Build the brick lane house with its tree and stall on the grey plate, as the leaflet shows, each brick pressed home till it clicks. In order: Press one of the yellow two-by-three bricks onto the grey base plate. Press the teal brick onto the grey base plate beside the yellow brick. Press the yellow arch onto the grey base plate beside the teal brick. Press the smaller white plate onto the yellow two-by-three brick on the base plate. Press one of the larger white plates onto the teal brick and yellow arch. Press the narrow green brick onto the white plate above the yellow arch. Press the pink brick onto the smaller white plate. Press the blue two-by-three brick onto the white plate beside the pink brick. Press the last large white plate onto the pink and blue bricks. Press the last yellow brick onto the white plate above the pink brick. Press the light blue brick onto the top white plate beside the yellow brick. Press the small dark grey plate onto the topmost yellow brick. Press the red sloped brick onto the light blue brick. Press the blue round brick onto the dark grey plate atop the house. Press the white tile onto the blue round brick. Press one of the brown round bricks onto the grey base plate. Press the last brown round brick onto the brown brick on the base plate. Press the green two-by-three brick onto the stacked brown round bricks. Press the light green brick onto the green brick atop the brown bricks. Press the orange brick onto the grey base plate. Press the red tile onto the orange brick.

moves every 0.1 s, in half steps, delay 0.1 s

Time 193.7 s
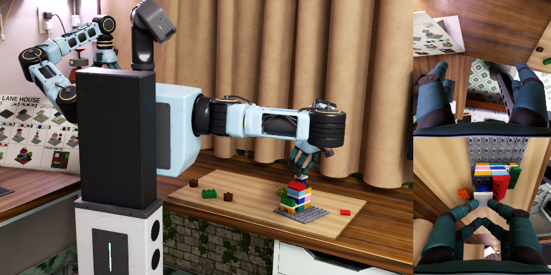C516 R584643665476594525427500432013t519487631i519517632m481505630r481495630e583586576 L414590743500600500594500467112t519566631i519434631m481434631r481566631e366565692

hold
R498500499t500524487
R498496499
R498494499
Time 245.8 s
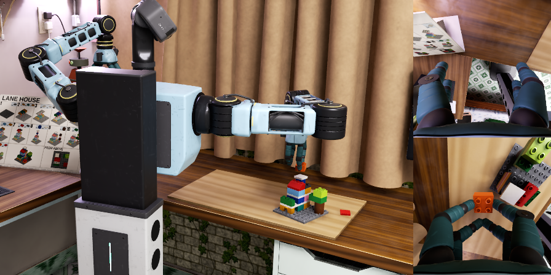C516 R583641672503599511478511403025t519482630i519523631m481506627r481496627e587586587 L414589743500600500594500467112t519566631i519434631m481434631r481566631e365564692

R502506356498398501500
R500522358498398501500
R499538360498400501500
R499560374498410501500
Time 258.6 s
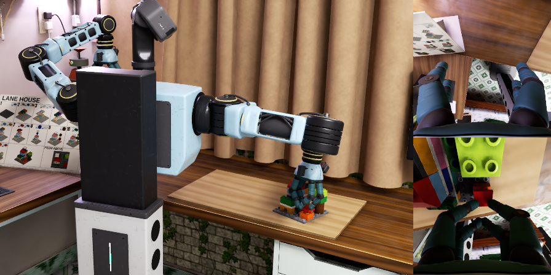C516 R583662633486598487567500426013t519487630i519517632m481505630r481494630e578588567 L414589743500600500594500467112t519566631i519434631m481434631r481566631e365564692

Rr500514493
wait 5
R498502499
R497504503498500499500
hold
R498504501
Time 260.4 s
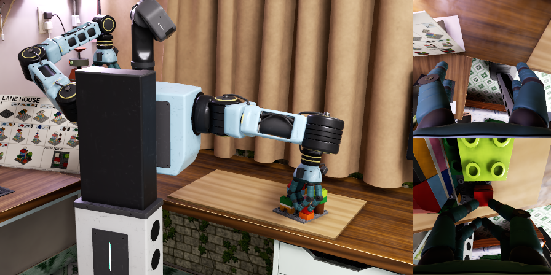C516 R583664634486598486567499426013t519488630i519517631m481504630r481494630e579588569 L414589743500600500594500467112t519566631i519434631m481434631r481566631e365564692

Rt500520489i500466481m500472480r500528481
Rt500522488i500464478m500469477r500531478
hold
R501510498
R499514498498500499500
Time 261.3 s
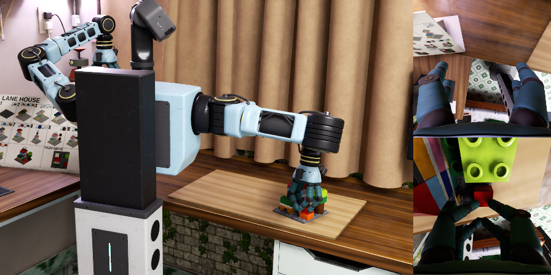C516 R582664634488598485567496426014t519488630i519518631m481504630r481494630e580588570 L413590743500600500594500467112t519566631i519434631m481434631r481566631e365564692

hold
hold
R502510494500500506500i500463479m500470478r500530479
R504498495504500507500t500515493i500470486m500479486r500521486
R504494495t500503499i500486496m500497497r500504497
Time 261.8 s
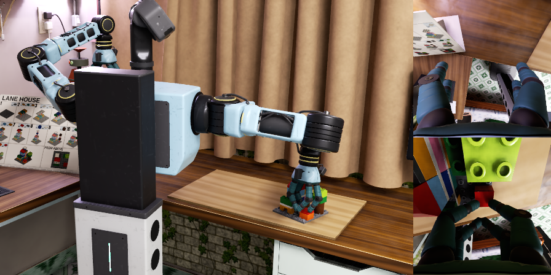C516 R582664634489598485567496426014t519488629i519518631m481504630r481494630e580588570 L413590743500600500594500467112t519566631i519434631m481434631r481566631e365564692

R501488496t500495501i500498500m500512501r500490501
R501472498t500495501i500501500m500513501r500489501
R499452498t500495501
R497422495502502499500t500498501e485504474
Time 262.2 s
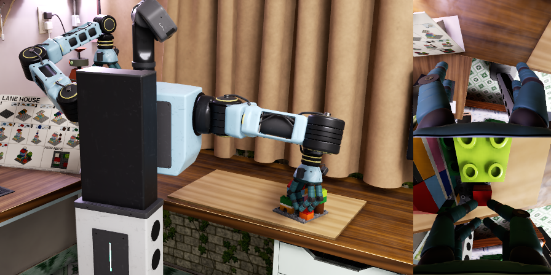C516 R583662634486598486567499426017t519484631i519516631m481514631r481486630e579588568 L414589743500600500594500467112t519566631i519434631m481434631r481566631e365564692

R498396487506508495500e476508468
R501378471512522487500e455510440
R501374454517536480500e437516424
R501386442520544475500e424520420
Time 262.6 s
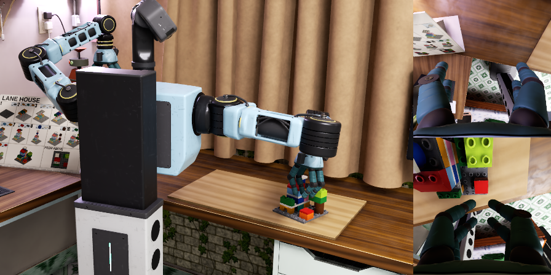C516 R583647632489599492562500422020t519482631i519518631m481518631r481483631e573589560 L414589743500600500594500467112t519566631i519434631m481434631r481566631e365564692

R500404439519548470500
R500426444517544472500e422512432
R501444450514540475500e429498445
R502456461510532480500e445494460
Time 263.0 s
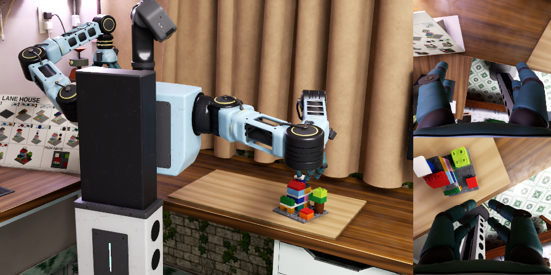C516 R584632624504600504542502409020t519482631i519518631m481518631r481483631e560592548 L414589743500600500594500467112t519566631i519434631m481434631r481566631e365564692

R501466469507524483500e460496475
R500478481e477500487
R499488489502508494500e489500495
Re495496496
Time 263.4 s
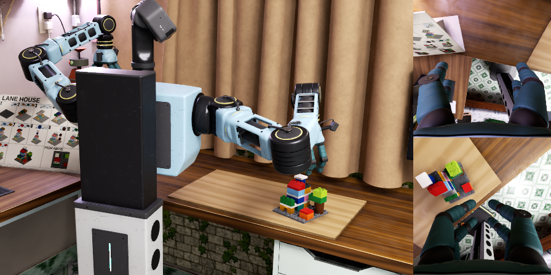C516 R584626619513599507530502405020t519482631i519518631m481518631r481483631e555591545 L414589743500600500594500467112t519566631i519434631m481434631r481566631e365564692

hold
hold
hold
hold
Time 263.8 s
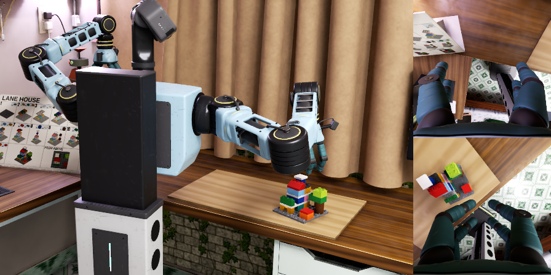C516 R584626619514599507529502404020t519482631i519518631m481518631r481483631e555591545 L414589743500600500594500467112t519566631i519434631m481434631r481566631e365564692

hold
hold
hold
hold
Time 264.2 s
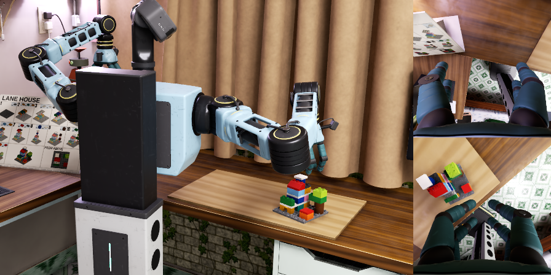C516 R584626619514599507529502404020t519482631i519518631m481518631r481483631e555591545 L414589743500600500594500467112t519566631i519434631m481434631r481566631e365564692

hold
hold
hold
hold
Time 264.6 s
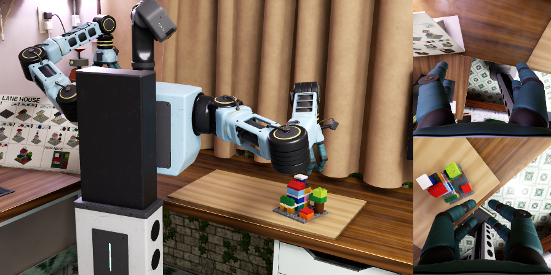C516 R584626619514599507529502404020t519482631i519518631m481518631r481483631e555591545 L414589743500600500594500467112t519566631i519434631m481434631r481566631e365564692

done
